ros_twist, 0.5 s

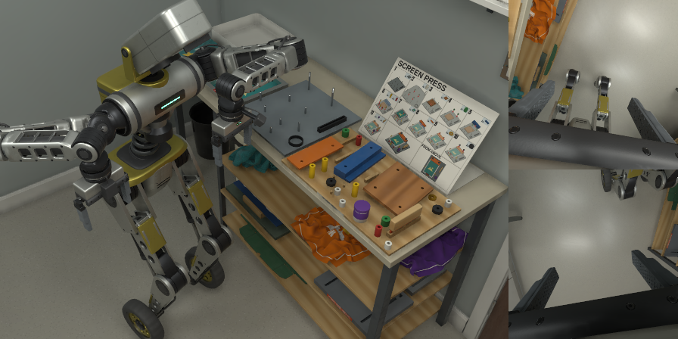R 263 -365 1091, 0 0 -100, 0 100 0, 110. L 339 12 1081, 0 0 -100, 0 -100 0, 110. Base. Camera 1138 -846 2051, -48 57 -66, 77 64 -1

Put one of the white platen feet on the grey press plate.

right_twist: {linear: {x: 0.000, y: 0.000, z: 0.000}, angular: {x: 0.00, y: 0.00, z: 0.00}}
right_gripper: {position: 0.110}
left_twist: {linear: {x: 0.000, y: 0.000, z: 0.000}, angular: {x: 0.00, y: 0.00, z: 0.00}}
left_gripper: {position: 0.110}
cmd_vel: {linear: {x: 0.218, y: 0.000}, angular: {z: -0.003}}
